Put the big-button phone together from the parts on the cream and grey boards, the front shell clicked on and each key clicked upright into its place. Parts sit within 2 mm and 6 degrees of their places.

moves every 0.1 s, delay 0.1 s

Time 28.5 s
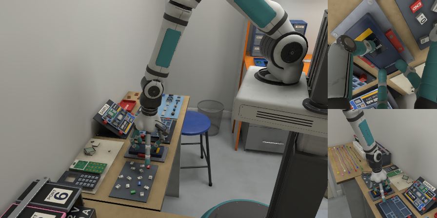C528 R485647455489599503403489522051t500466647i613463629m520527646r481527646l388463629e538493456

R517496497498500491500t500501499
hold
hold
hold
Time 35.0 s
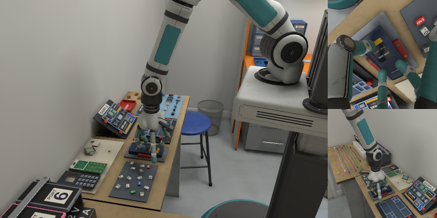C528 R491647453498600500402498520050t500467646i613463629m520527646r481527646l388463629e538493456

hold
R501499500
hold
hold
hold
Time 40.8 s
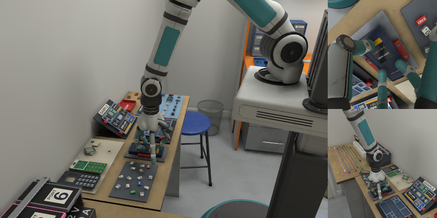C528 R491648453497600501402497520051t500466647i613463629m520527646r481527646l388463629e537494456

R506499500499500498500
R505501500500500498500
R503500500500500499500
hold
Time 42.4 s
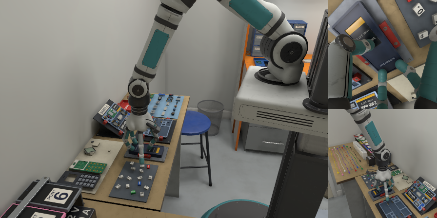C528 R479650456499600500402499520052t500465647i613463629m520527646r481527646l388463629e532500458

R501502501
R524499496t500503500
R544495492
R537490494
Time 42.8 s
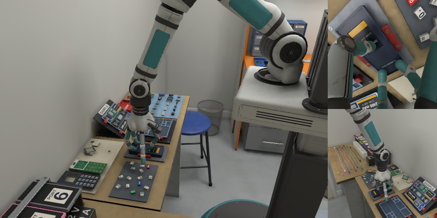C528 R487650454498600500402498520050t500468647i613463629m520527646r481527646l388463629e535496456

R516489498t500499500
R505494500500500499500
R505499500500500497500
hold
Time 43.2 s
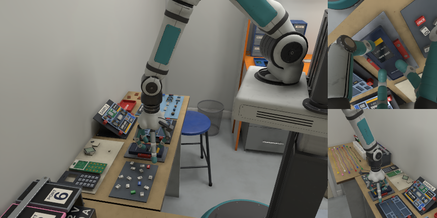C528 R491647453498600500402498521050t500467647i613463629m520527646r481527646l388463629e538493456

hold
hold
R489494495t500496500m502503500r498503500
R475490489t500493500m504506500r496506500
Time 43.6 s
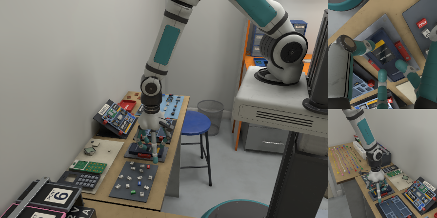C528 R492647453500600500402500520051t500466647i613463629m520527646r481527646l388463629e537493456

R459492482t500490500m506508500r494508500
R446497478t500489500m507509500r493509500
R440499475t500489500m507510500r493510500
R439499474t500489500m507510500r493510500
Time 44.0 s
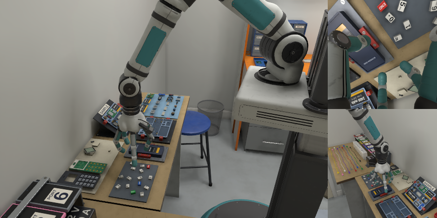C528 R472645445500600500402500520074t500454647i613463629m526536646r474536646l388463629e533498452

R439499474t500492500m505508500r494508500
R441499475
R450498479
R462498484
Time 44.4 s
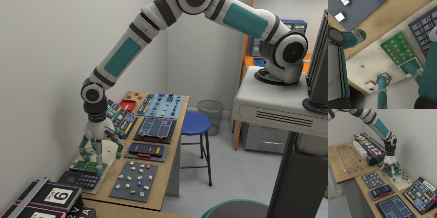C528 R445645434501600500402501520094t500445647i613463629m532544646r468545646l388463629e523514447

R479498491
hold
hold
hold
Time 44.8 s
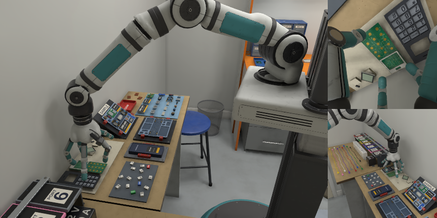C528 R438645431500600500402500520095t500445647i613463629m532545646r467545646l388463629e520522445

R501507501
R500516500
R501517500
R501511500
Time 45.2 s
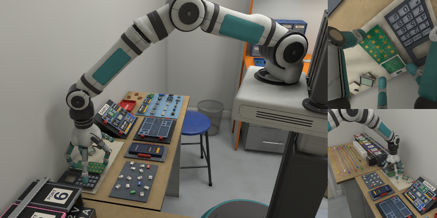C528 R437650431500600500402500520095t500445647i613463629m532545646r467545646l388463629e518526445

R501507501
R501504501
hold
hold
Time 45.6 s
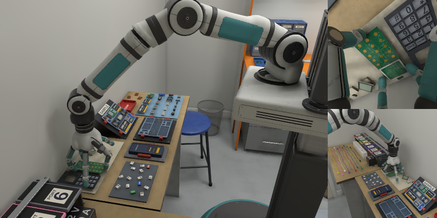C528 R437653431500600500402500520095t500445647i613463629m532545646r467545646l388463629e518528445

Rt500502500m499498500r501499500
Rt500505500m497496500r503496500
Rt500509500m495493500r505493500
Rt500505500m494492500r506491500
Rt500505500m497496500r503496500
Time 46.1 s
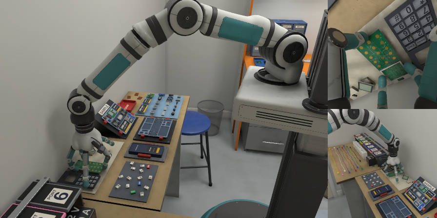C528 R437652431500600500402500520084t500451647i613463629m529540647r470541647l388463629e518528445

Rt500505500m497496500r503496500
Rt500502500m498499500r502500500
Rt500505499i498501502m496496499r505496499l502501502
Ri495502504l504501504
Ri494502506l505502504
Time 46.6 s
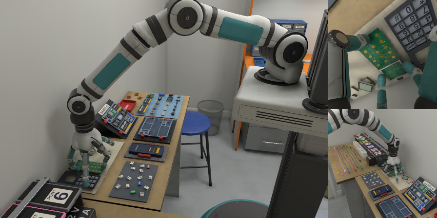C528 R437652431500600500402500520078t500454647i612463630m529538647r471538647l388464630e518528445

R501498500i494502505l506502505
R501497500i494502505l506502505
R501496500
R501495501i496502503l506502504
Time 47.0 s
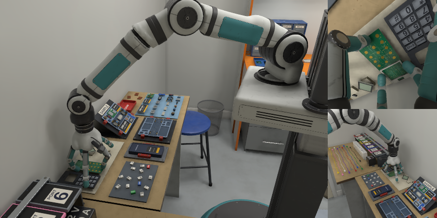C528 R437652431500600500402500520076t500456647i605466636m529537647r471537647l394466635e518527445

R501493501l506502504
R501490501
R501487500i497501502l503501502
R501487500
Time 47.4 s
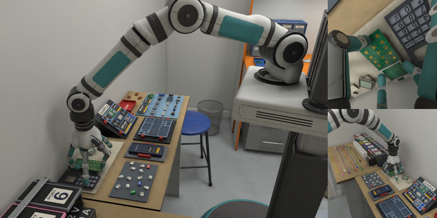C528 R437650431500600500402500520076t500456647i602467639m529537647r471537647l400468639e518526445

R502489500
hold
hold
hold
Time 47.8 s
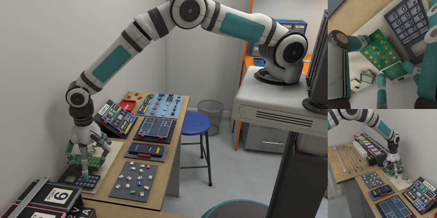C528 R437646431500600500402500520076t500456646i599468640m529537647r471537647l402468640e519523445

hold
R515498507
R531498514
R546498521
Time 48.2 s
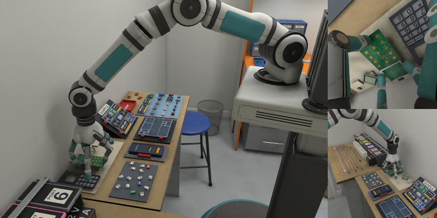C528 R441646433500600500402500520076t500456646i599468640m529537647r471537647l402468640e520521446

R556499526
R561499528
R561499528
R561499528500499499500
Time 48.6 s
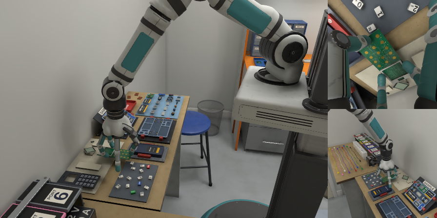C528 R465646443499600500402499520076t500456646i599468640m529537647r471537647l402468640e528505450

R559500526
R548502521500500499500
R533505515
R517504508
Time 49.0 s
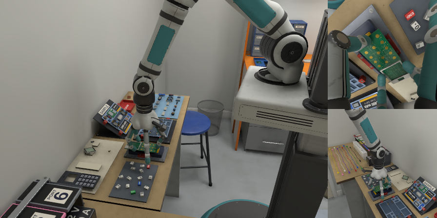C528 R488647453500600499402500520076t500456646i599468640m529537647r471537647l402468640e536494456

hold
hold
hold
R500501500
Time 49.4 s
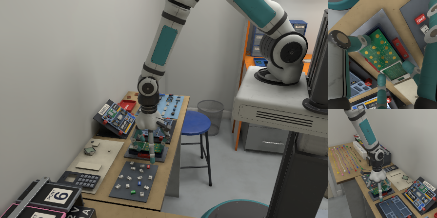C528 R490648454500600500402500520076t500456646i599468640m529537647r471537647l402468640e536494456

R500503500
R500503500
R501502500i499500500m495497499
Rt500501499i503499498m496498499r503498499l497499498
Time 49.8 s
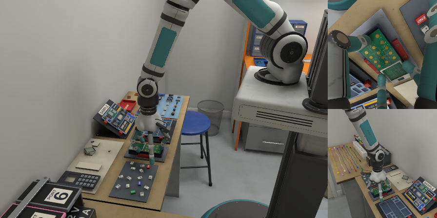C528 R489649454500600500402500520076t500456646i599468640m529537647r471537647l402468640e535496456

Rt500499500i510497493m497500500r502500500l490497493
R503499502t500497500i512496491m498501500r501501500l486496490
R504499502t500496500i509497492m499502500r501502500l489496491
R505499501t500496500i505498495m499503500r500503500
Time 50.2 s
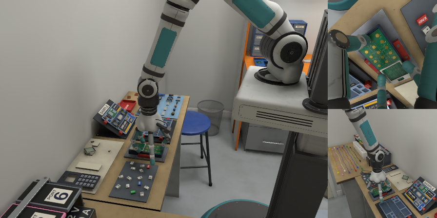C528 R490649454500600500402500520079t500453646i609465633m529538647r471538647l390464631e535495456

R505499499r501503500
R505499499t500496500i502499498m501505500r499505500
R504499500t500495501m502506500r497506500
R503499500t500495500m503505499r497505499
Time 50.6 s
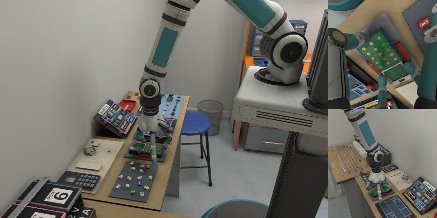C528 R491649454500600500402500520086t500449646i608465633m530542647r470542647l388463629e536495456

Ri504499496m502502500r498502500
Rt500499500m501499500r499499500
hold
R500497501500501500500t500498500m501501500r499501500
R493491501499505500500t500494500m503504500r497504500
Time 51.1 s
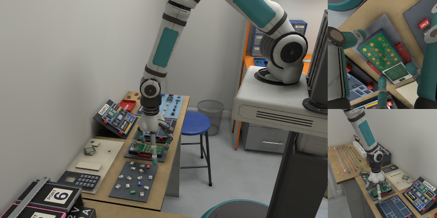C528 R492649454500600500402500520094t500445647i608465633m532545647r468544646l388463629e536495456

R483486502499510499500t500491500m505507500r495507500
R467489503499519498500t500489500m506509500r494509500
R453496504500528497500t500489500m507509500r493509500
R447500505500532497500t500489500m507509500r493510500
